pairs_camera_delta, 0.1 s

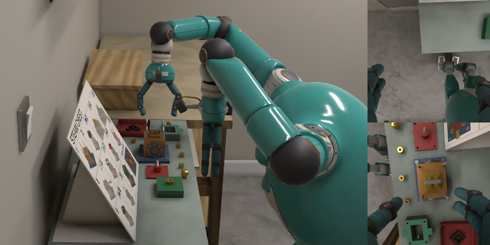R -78 -36 1876, -5 98 17, -100 -4 -4, 77, tips 0 -48 146, 12 46 147, -12 46 148. L 60 74 1385, -4 93 37, 4 -37 93, 126, tips 0 75 145, 12 -74 147, -12 -74 147. Camera 792, 4 -93 -36

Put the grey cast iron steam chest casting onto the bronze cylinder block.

R: position x=+8 y=+0 z=+34 rotation rx=+2.4 ry=+21.1 rz=+4.6 grip=+19 thumb thumb_x=+0 thumb_y=-9 thumb_z=+0 index index_x=+0 index_y=+10 index_z=+0 middle middle_x=+0 middle_y=+10 middle_z=-1 | L: position x=+0 y=+0 z=+0
